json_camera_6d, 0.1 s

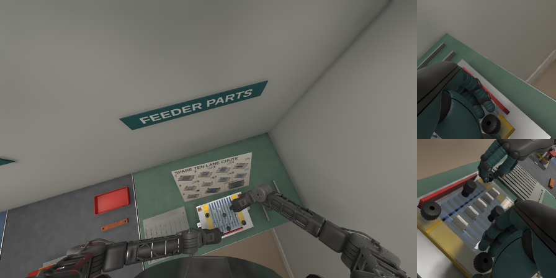R 172 384 851, 0 35 94, -87 46 -18, 31, tips 15 24 124, 24 70 126, 6 70 125, -10 41 65. L 23 523 797, 0 36 93, -100 0 0, 30, tips 15 -24 124, 24 -69 125, 6 -69 125, -10 -42 61. Base. Head 0 69. Camera 992, 0 -36 -93
{"right": {"position": [0.172, 0.384, 0.851], "rotation": [0.496, 0.813, -0.304, -0.868, 0.464, -0.175], "gripper": 0.031, "thumb": [0.015, 0.024, 0.124], "index": [0.024, 0.070, 0.126], "middle": [0.006, 0.070, 0.125], "ring": [-0.010, 0.041, 0.065]}, "left": {"position": [0.023, 0.523, 0.797], "rotation": [0.001, 0.932, -0.362, -1.000, 0.000, -0.002], "gripper": 0.030, "thumb": [0.015, -0.024, 0.124], "index": [0.024, -0.069, 0.125], "middle": [0.006, -0.069, 0.125], "ring": [-0.010, -0.042, 0.061]}, "base": [0.000, 0.000, 0.000], "head": [0.000, 1.201]}

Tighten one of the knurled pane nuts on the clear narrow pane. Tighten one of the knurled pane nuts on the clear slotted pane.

{"right": {"position": [0.171, 0.384, 0.852], "rotation": [0.785, 0.579, -0.220, -0.619, 0.731, -0.286], "gripper": 0.031, "thumb": [0.014, 0.023, 0.124], "index": [0.024, 0.070, 0.125], "middle": [0.007, 0.070, 0.125], "ring": [-0.010, 0.040, 0.066]}, "left": {"position": [0.023, 0.523, 0.797], "rotation": [0.374, 0.867, -0.329, -0.927, 0.349, -0.137], "gripper": 0.030, "thumb": [0.015, -0.024, 0.124], "index": [0.024, -0.069, 0.125], "middle": [0.006, -0.070, 0.125], "ring": [-0.010, -0.041, 0.065]}, "base": [0.000, 0.000, 0.000], "head": [0.002, 1.198]}
